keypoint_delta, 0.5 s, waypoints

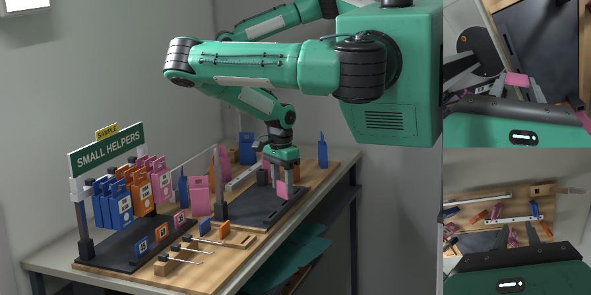R -8 467 2017, -1 100 0, 42 0 91, 36. L 126 629 1627, 0 100 0, -53 0 85, 49. Base. Camera 724, -2 29 96, 100 8 0

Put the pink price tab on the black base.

R521503639500499499499499500 L530506556539500508460501496 B500500500
